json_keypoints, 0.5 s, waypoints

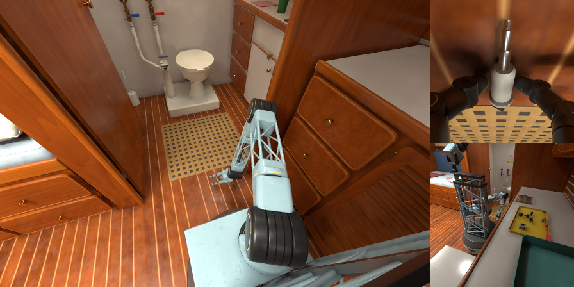R 608 -114 25, 41 1 -91, 3 100 2, 30, tips 0 -30 176, 30 125 157, 0 24 178, -30 125 157. Base. Camera 13 179 1236, 60 -20 -77, -32 -95 0
{"arm": {"points": [558.4, -115.0, 134.4, 607.5, -139.0, 24.7, 608.9, -88.7, 25.9], "thumb": [0.0, -29.6, 175.8], "index": [30.3, 124.5, 157.1], "middle": [0.0, 24.0, 178.1], "ring": [-30.3, 124.5, 157.2]}, "base": [0.0, 0.0, 0.000]}

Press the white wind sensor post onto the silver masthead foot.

{"arm": {"points": [558.5, -114.4, 133.2, 607.8, -127.0, 23.6, 608.6, -98.4, 24.4], "thumb": [0.0, -17.2, 172.4], "index": [30.3, 119.5, 161.1], "middle": [0.0, 5.4, 172.5], "ring": [-30.3, 121.5, 159.2]}, "base": [0.4, 0.0, 0.000]}
